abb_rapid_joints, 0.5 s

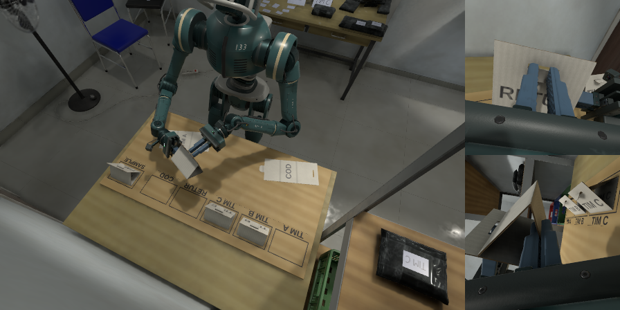R joints 21 21 -29 90 106 -37 -8, 532 -14 187, 44 90 0, 34 -17 -93, 1. L joints 16 22 -39 123 -9 -44 35, 510 37 251, 90 -42 -13, -43 -90 1, 12. Torso joints 453. Base. Camera 896 394 1050, -47 -23 -85, -43 90 0
T_ROB_R: MoveAbsJ [20.8,20.8,-29.2,90.1,106.5,-37.5,-7.7], vmax, fine, tool0;
T_ROB_R: g_MoveTo 0.6;
T_ROB_L: MoveAbsJ [16.4,22.0,-39.1,122.5,-8.7,-44.0,35.4], vmax, fine, tool0;
T_ROB_L: g_MoveTo 12.4;
Set_torso [453.0];
Set_base [0.0,0.0,0.0];

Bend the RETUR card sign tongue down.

T_ROB_R: MoveAbsJ [20.7,20.6,-29.0,90.1,107.1,-38.0,-8.4], vmax, fine, tool0;
T_ROB_R: g_MoveTo 0.0;
T_ROB_L: MoveAbsJ [17.5,21.7,-39.2,122.2,-7.6,-45.1,35.1], vmax, fine, tool0;
T_ROB_L: g_MoveTo 46.3;
